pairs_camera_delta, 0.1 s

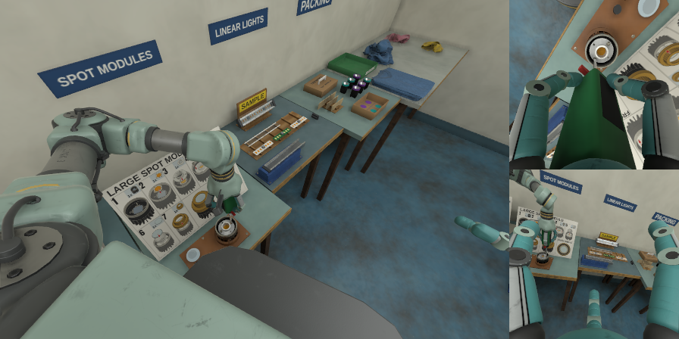R 352 53 310, -63 -54 55, 77 -32 56, 142, tips 0 -82 147, 71 41 147, -71 41 147. L -80 106 648, 0 64 77, -91 33 -27, 41, tips 0 27 145, 23 -12 146, -29 -15 146. Base. Head 25 50. Camera 758, 0 -64 -77

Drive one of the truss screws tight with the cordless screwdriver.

R: position x=+0 y=+0 z=+0 rotation rx=-0.2 ry=+0.0 rz=+0.0 | L: position x=+0 y=+0 z=+0 rotation rx=+0.0 ry=-0.7 rz=-0.7 grip=-15 thumb thumb_x=+1 thumb_y=-22 thumb_z=-10 index index_x=-26 index_y=+14 index_z=-14 middle middle_x=+27 middle_y=+18 middle_z=-15 | base forward=+0 left=+0 turn_left=+0.0
